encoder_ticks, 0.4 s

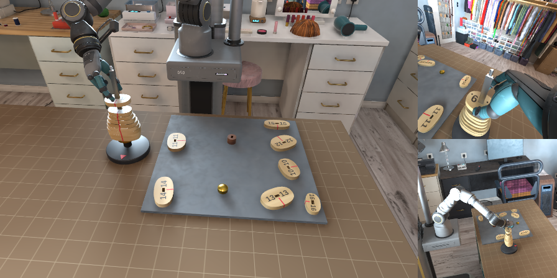R joints 23 35 -18 89 67 59 -63, 533 -162 200, 1 50 -87, 100 -1 0, 30, tips 13 10 105, 13 67 106, 5 37 53. Torso joints 515. Base. Camera 1157 118 549, -79 -4 -62, -6 100 1
2304,2441,1846,3065,2808,2721,1330,30,13,10,105,13,67,106,5,37,53,515,0,0,2048

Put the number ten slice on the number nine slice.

2165,2231,1798,3152,2698,2607,1620,56,13,-10,104,13,88,104,5,36,61,515,0,0,2048
